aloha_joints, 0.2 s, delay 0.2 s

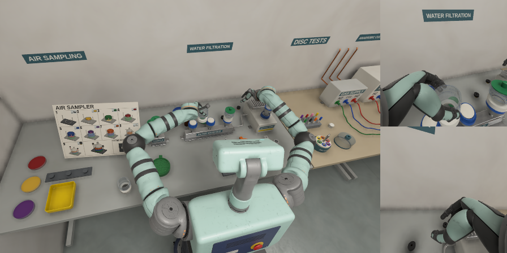R joints 71 67 -38 81 85 -74 91, 686 -324 207, 29 47 -84, 86 -52 0, 18, tips 13 18 105, 13 61 105, 6 37 63. L joints 99 43 -69 92 77 -63 120, 611 -51 219, 8 -65 -76, -99 -13 0, 51, tips 14 -7 105, 18 -70 105, 4 -71 105. Torso joints 207. Base. Camera -136 251 996, 63 -20 -75, -23 -97 6
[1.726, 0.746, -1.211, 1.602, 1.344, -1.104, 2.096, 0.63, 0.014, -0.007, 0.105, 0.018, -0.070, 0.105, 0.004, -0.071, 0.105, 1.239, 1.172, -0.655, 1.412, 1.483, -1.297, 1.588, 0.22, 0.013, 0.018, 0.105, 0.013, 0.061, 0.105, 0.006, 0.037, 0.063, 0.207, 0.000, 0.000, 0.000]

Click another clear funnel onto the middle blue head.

[1.771, 0.563, -1.237, 1.433, 1.312, -1.136, 2.116, 0.44, 0.018, -0.051, 0.091, 0.017, -0.040, 0.098, 0.004, -0.053, 0.101, 1.239, 1.172, -0.656, 1.414, 1.483, -1.299, 1.590, 0.23, 0.012, 0.018, 0.104, 0.013, 0.061, 0.105, 0.006, 0.037, 0.062, 0.207, 0.000, 0.000, 0.000]
